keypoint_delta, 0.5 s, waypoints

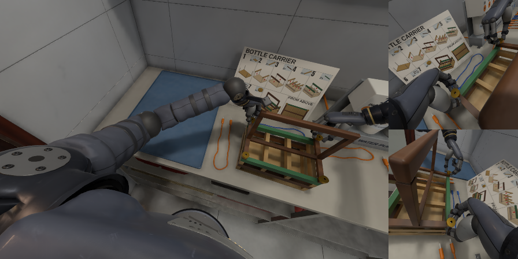R 503 506 318, -18 96 -21, -75 1 67, 20, tips 15 29 125, 24 63 126, 6 64 126, -10 41 66, -21 39 60. L 251 505 408, 19 96 -20, -72 0 -70, 20, tips 15 -28 124, 24 -63 125, 6 -63 126, -10 -40 66, -22 -39 60. Base. Head 25 55. Camera 643, 0 82 57, 100 0 0

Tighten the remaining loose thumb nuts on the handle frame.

R511500478453502544505501537t501512497i499493498m500494498r500500495l501501495 L520500511466501508455501456t501489497i499508499m500503499r500500494l501499495 B500500500 E501499
